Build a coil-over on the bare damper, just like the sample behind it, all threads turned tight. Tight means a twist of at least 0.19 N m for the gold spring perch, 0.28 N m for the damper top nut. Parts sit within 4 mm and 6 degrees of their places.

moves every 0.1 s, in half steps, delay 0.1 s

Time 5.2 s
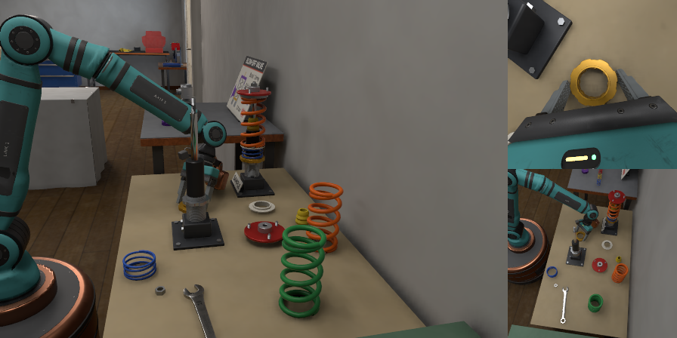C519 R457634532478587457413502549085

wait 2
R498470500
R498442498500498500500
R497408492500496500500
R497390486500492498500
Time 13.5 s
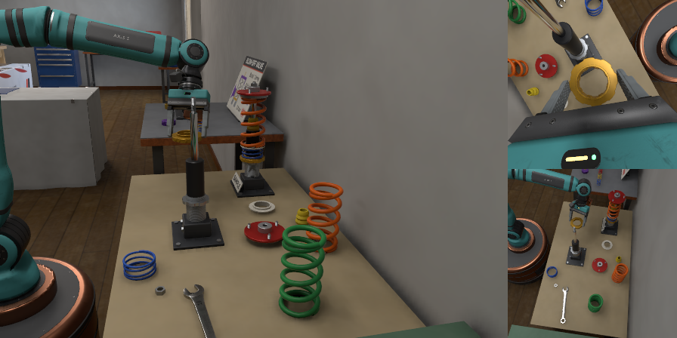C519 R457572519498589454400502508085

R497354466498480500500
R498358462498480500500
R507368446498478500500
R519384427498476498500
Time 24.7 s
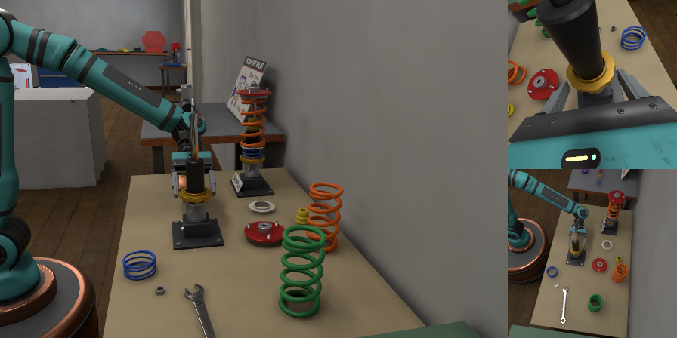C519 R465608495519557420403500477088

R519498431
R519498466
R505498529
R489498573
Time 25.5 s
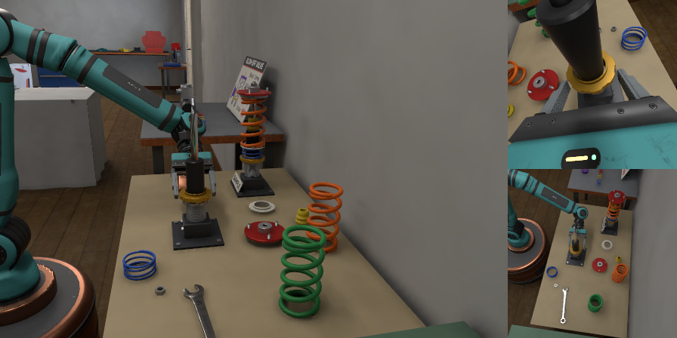C519 R465609495519557420403500477088

R519498431
R519498468
R505498531
R491498573
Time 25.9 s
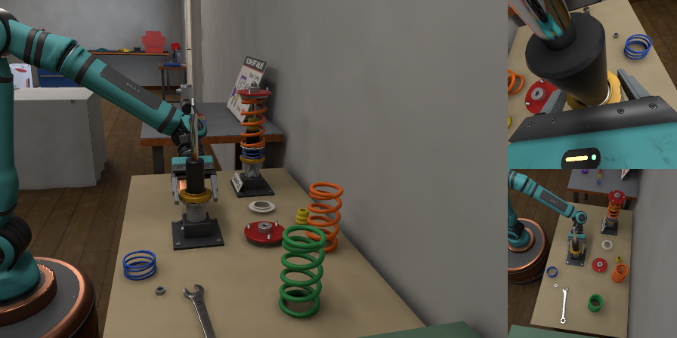C519 R468609486519557420403500477088

R477498570
R477498534
R491498471
R505496426
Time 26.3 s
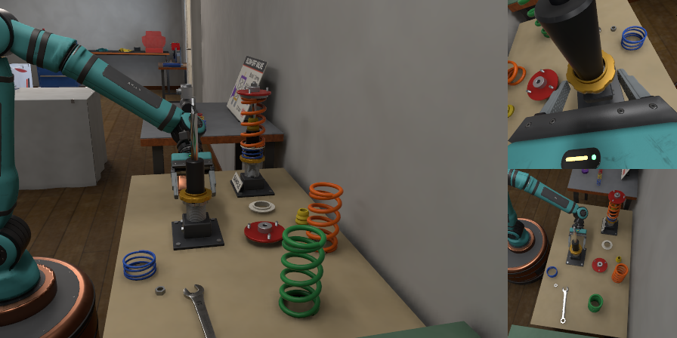C519 R465609495519557420403500477088

R519498431
R519498466
R505498529
R489498573
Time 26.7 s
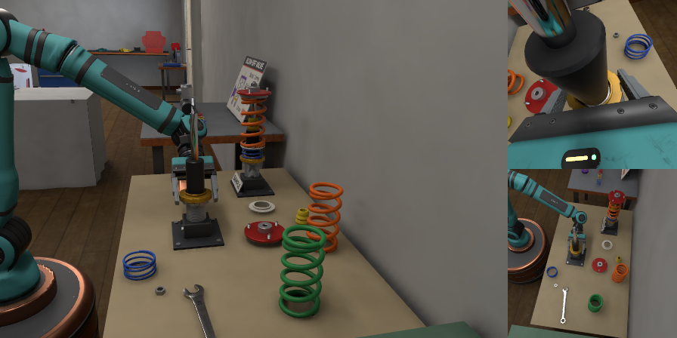C519 R468609486519557420403500477089

R477498570
R477498534
R491498471
R507496428
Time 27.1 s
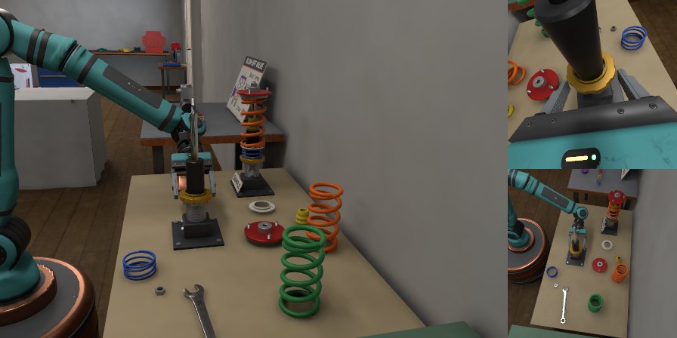C519 R465609495519557420403500477088

R519498431
R517498465
R505498529
R491498573
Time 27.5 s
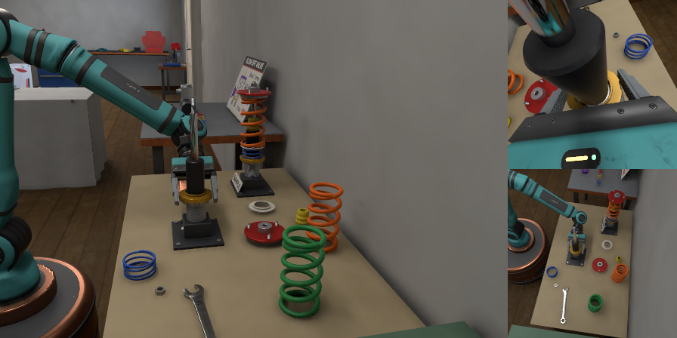C519 R468609486519557420403500477089

R477498570
R479498534
R491498471
R505496428
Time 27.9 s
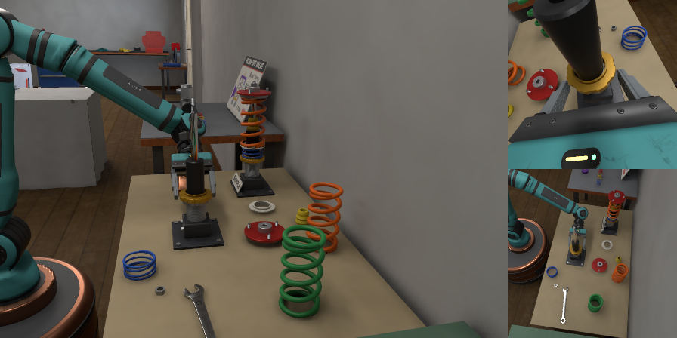C519 R465609495519557420403500477088

R519498431
R517498465
R505498529
R489498573
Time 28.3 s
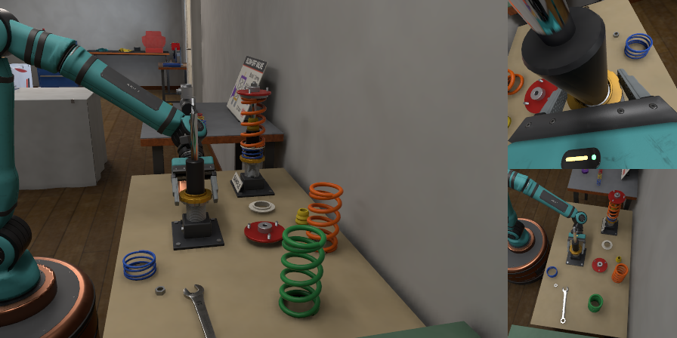C519 R468609486519557420403500477089

R479498570
R479496534
R491496471
R505496428
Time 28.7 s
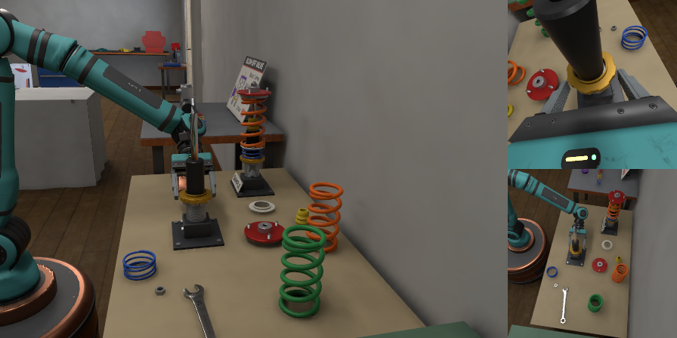C519 R465609494519557420403500477089

R519498431
R517498465
R505498529
R491498573
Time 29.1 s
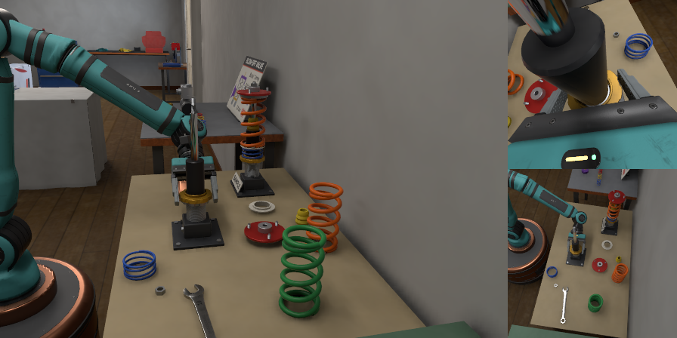C519 R468609486519557420403500477089

R487498573
R494498546
hold
hold
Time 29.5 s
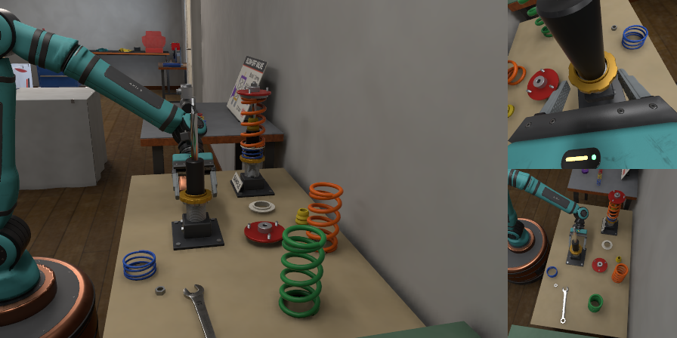C519 R467609496518557420403500477089

hold
R490498499
R485498491
R492498455
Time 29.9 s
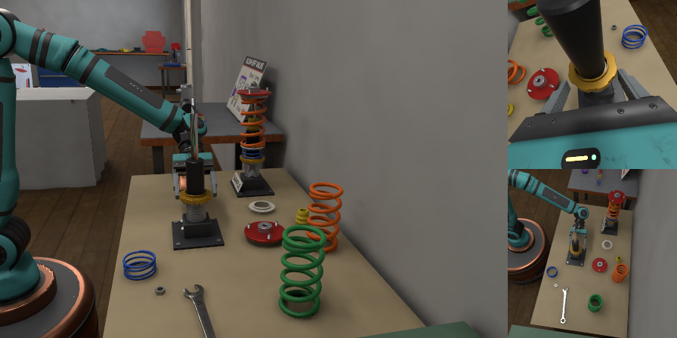C519 R466609496519557420403500477088

R505496424
R521498432
R517496465
R505496529
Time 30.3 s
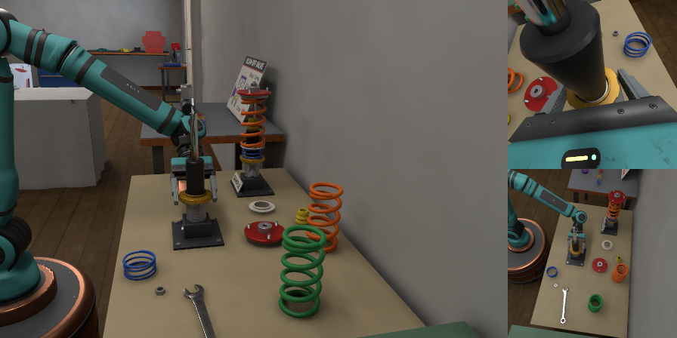C519 R468609486519557420403500477088

R489496573
R477498570
R476498536
R487498485
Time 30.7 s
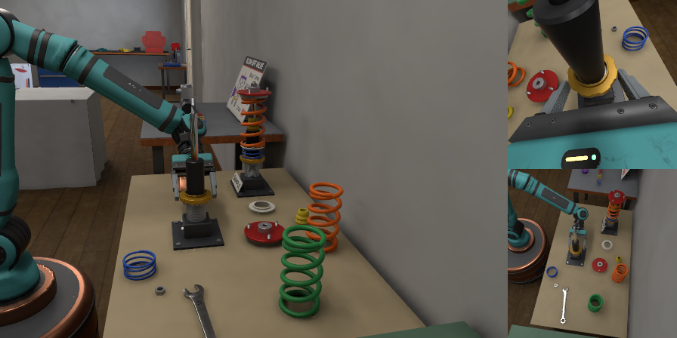C519 R466609495519557420403500477088

R501496452500500500494
R511496453
R505496468
R504498482500502498496
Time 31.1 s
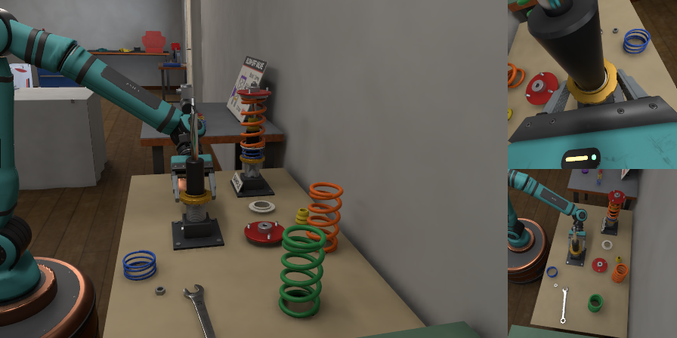C519 R467609491520557421403500476085

hold
hold
hold
hold
hold
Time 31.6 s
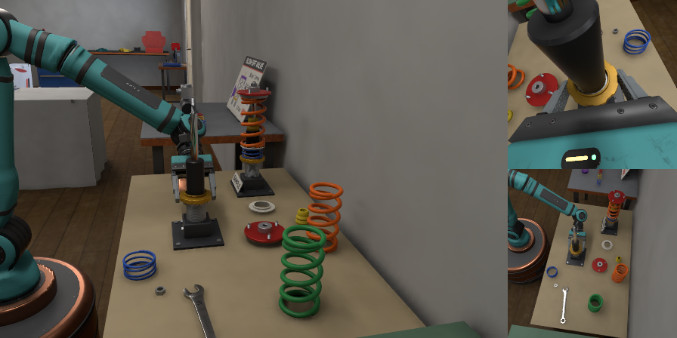C519 R467609490520558421403500476084

R499500488498518500507
R497500488498532500500
R495500487498544500500
R495500489500544498500
R495500491500540498500
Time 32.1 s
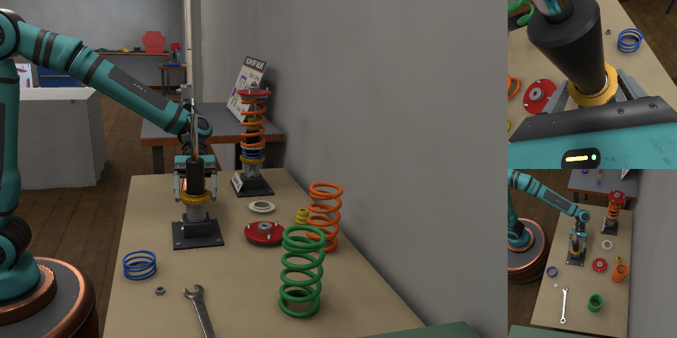C519 R467609490509557419401500490084

R495500491500536498500
R495500493498530500507
R494500495498524500500
R496500498500516500507
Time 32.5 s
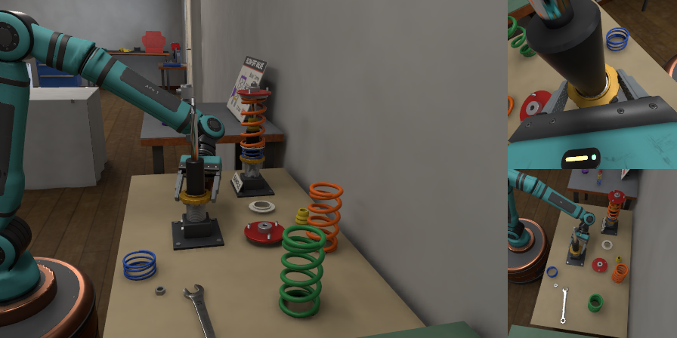C519 R466609489493557418400500508086

hold
hold
hold
hold
hold
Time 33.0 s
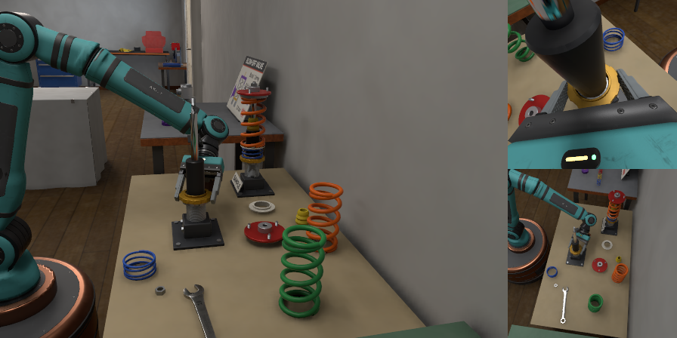C519 R466609489489557419401500513086

R498498500500504498514
hold
hold
hold
R499488514
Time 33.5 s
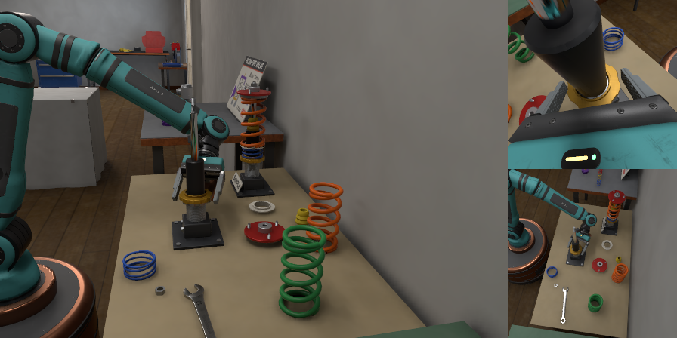C519 R466609489488557419401501515100

R501474534
R502458558
R503446577
R484448585502500500500
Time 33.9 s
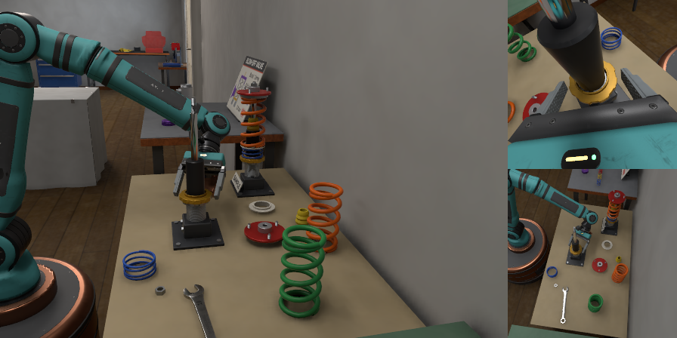C519 R467606493488557419401501515100

R454462586
R417484572506498501500
R388510556508498499500
R373526526510496497500
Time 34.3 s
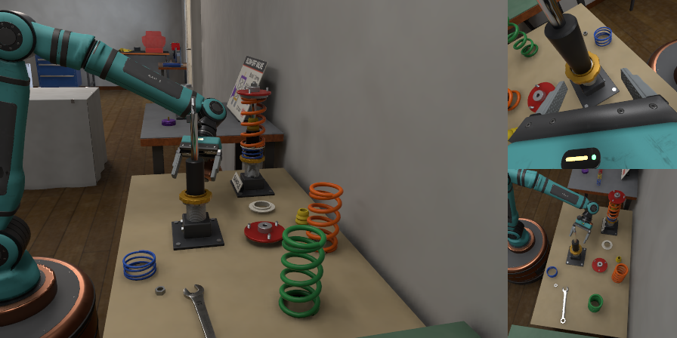C519 R459600508489559420401500514100

R368536497514496497500
R384534457518494498500
R416526416522494498500
R451516383522492496488
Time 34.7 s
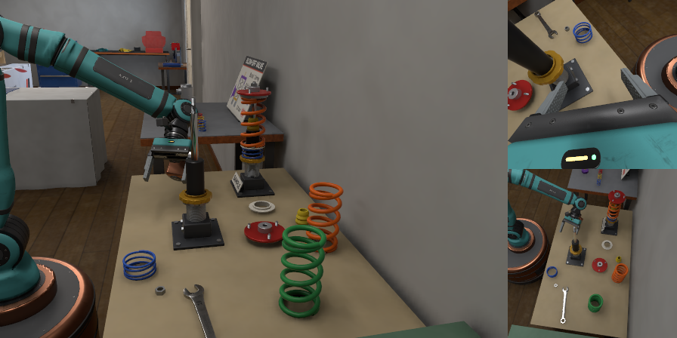C519 R440605508492564424401501512100

R479508367522492496500
R495502361522492496500
R504500358520492496500
R510500356518492496500
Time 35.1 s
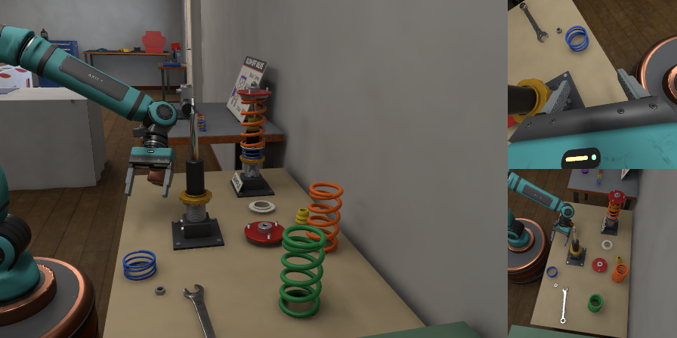C519 R434607488496574433400501507088

R516500357516492496500
R521502361515494495500
R525504368511494495500
R525512384508494497500
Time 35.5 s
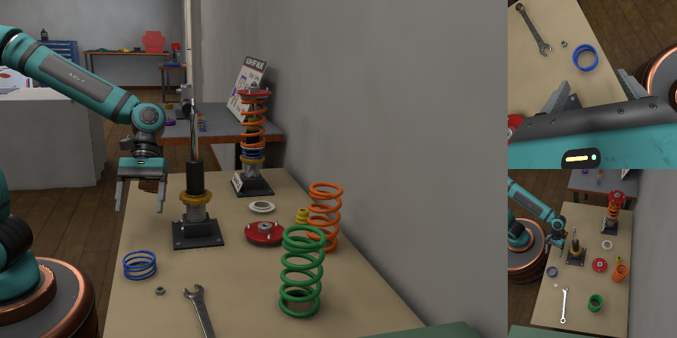C519 R436608464500581441400503503088

R519528411506496497500
R512538441
R507538469
R501526488
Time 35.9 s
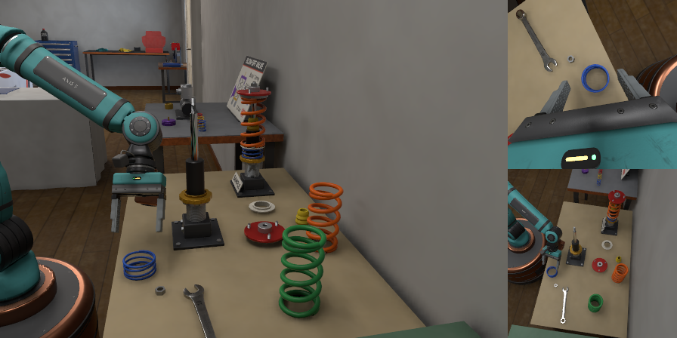C519 R440612447503584445400505501088

R500514498
R498504500
hold
hold
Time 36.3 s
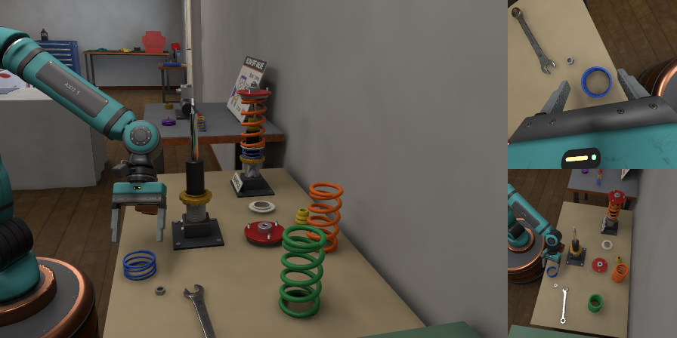C519 R440616446503584445400505501088

R498522500
R498548500
R498564500
R498562502
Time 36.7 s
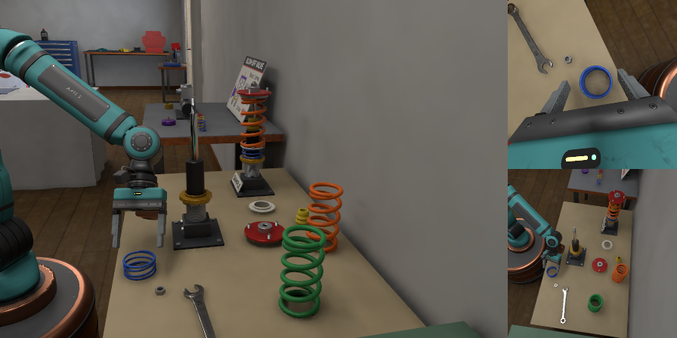C519 R441621446503584445400505501088

R498552502
R498542502
R498526502
hold
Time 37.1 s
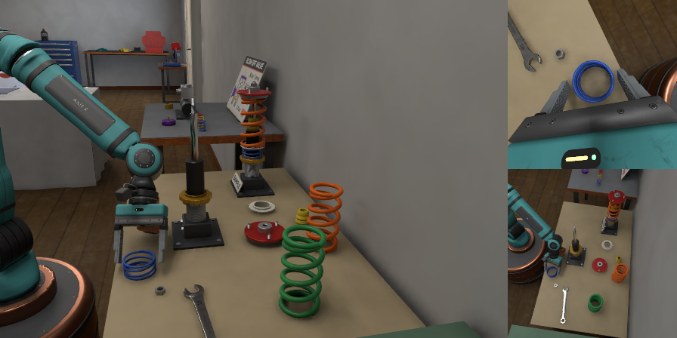C519 R441630446503583445400505501088

hold
R498498500500500500483
hold
hold
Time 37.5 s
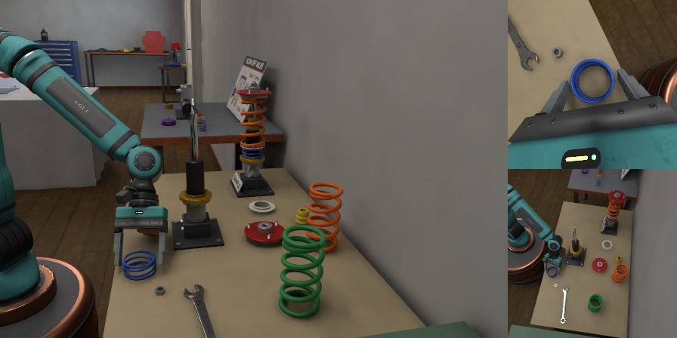C519 R440631446503584445400505501077

hold
R498496500500500500497
hold
R498496500500500500496
R498498502500500500508
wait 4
R500470502500500498507
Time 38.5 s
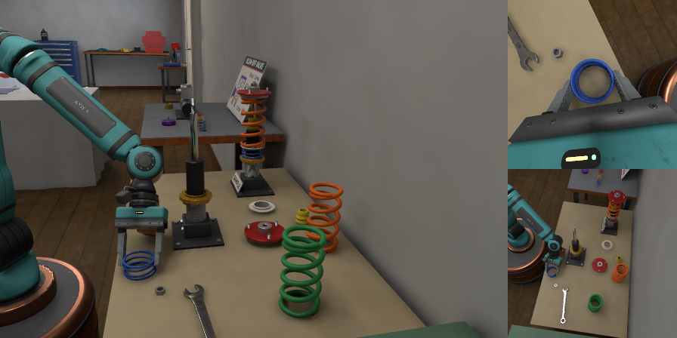C519 R440631446503584445400504501071

R500442504
R501410512
R502392520500498500500
R507376533
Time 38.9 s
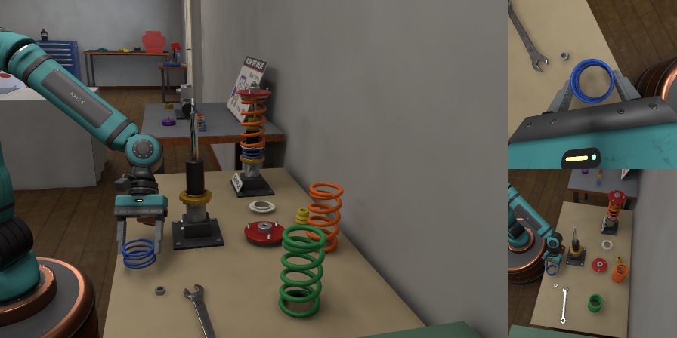C519 R441622447504584445400505501071

R510368541
R514362548500498500500
R513360549
R513360551500498500500
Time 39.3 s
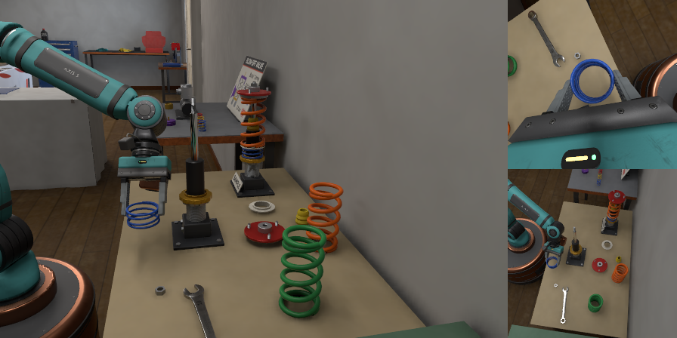C519 R443600454504584446400505500071

R513360551500498500500
R513362551
R513362551498498500500
R513362551498498500500
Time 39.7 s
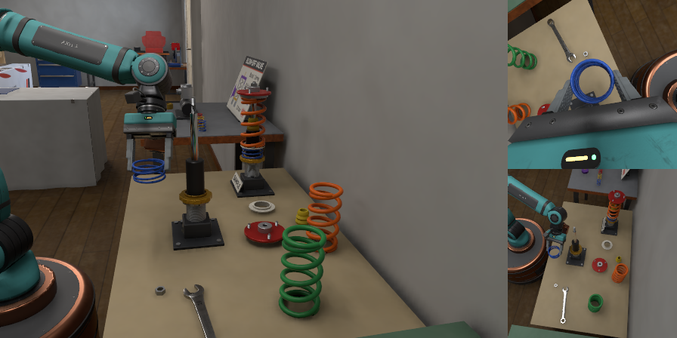C519 R446577462504584446400504499071

R513360551498496500500
R513362549
R513362549
R521368554500498500500
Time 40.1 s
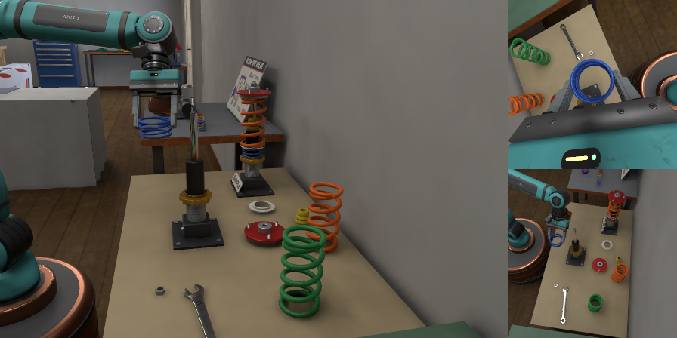C519 R448554471505584445400504497071

R534378562500496500500
R556404570500494500500
R571434573500494500500
R574466567500494500500
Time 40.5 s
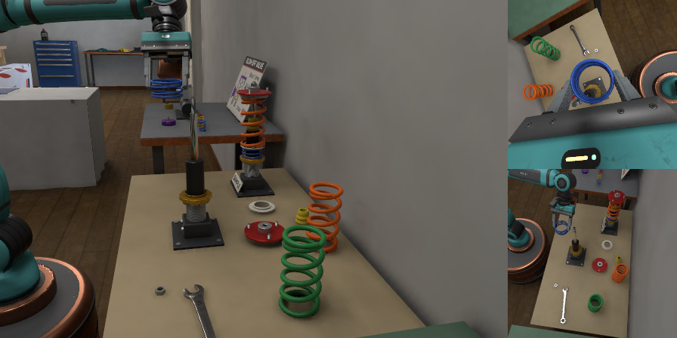C519 R455534482507584446400504494071

R565488556
R543504536498496498500
R522514520
R507514509
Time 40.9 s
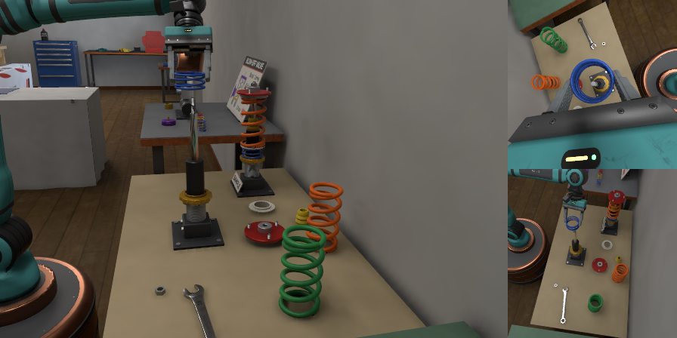C519 R466533491508584446400504492071

hold
hold
hold
hold
R496524500
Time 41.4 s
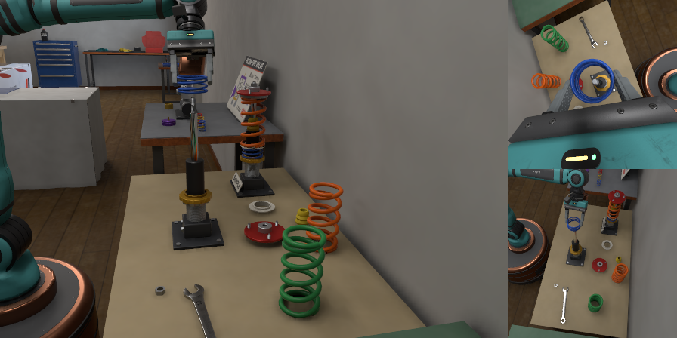C519 R467535491509583446400505491071

R496554500
R498592500498498498500
R498614500
R498628502498498498500
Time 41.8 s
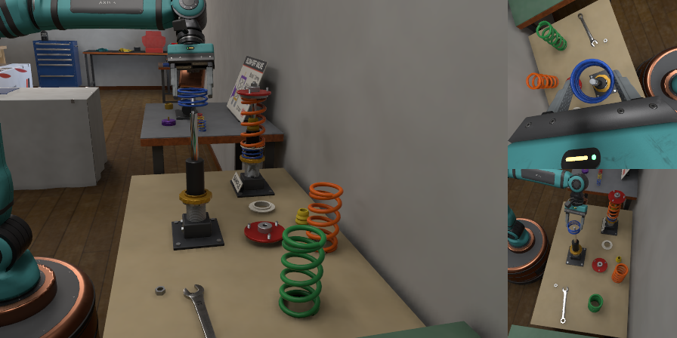C519 R467545491509583445401505491071

R498632502
R498634502
R498632502
R496630502
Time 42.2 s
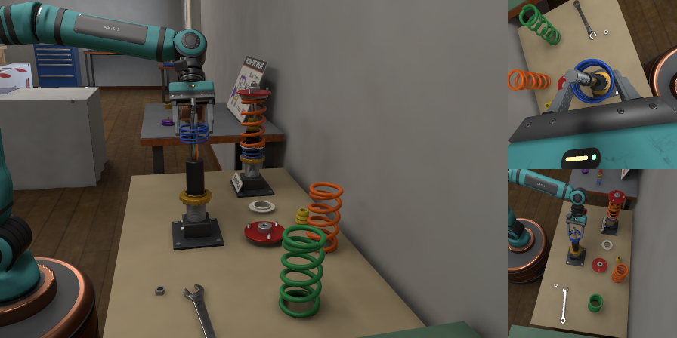C519 R467568491510582444401506491071

R496626502
R496614502
R498598500
R498576500
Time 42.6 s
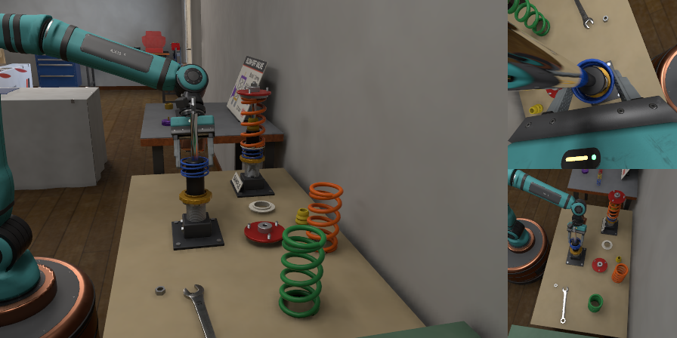C519 R467589491510582444401506491071

R498556500
R498540502
R496528502
R498516502
